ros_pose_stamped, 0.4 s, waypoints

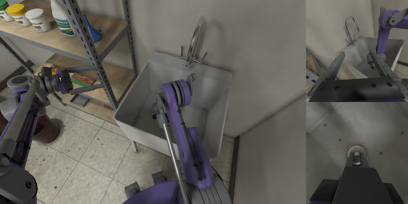R 406 -332 37, -3 -43 -90, -100 8 0, 19. L 474 33 562, 4 -98 -21, -98 0 -19, 80. Camera 23 -26 1000, 49 -20 -85, -38 -93 0
right_pose: {position: {x: 0.4059, y: -0.3317, z: 0.0370}, orientation: {x: 0.662, y: -0.716, z: 0.151, w: 0.160}}
right_gripper: {position: 0.0193}
left_pose: {position: {x: 0.4742, y: 0.0328, z: 0.5616}, orientation: {x: 0.505, y: -0.589, z: 0.496, w: 0.390}}
left_gripper: {position: 0.0800}

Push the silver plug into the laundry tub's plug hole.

right_pose: {position: {x: 0.4053, y: -0.3318, z: 0.0242}, orientation: {x: 0.662, y: -0.716, z: 0.150, w: 0.159}}
right_gripper: {position: 0.0000}
left_pose: {position: {x: 0.4740, y: 0.0329, z: 0.5617}, orientation: {x: 0.505, y: -0.589, z: 0.496, w: 0.390}}
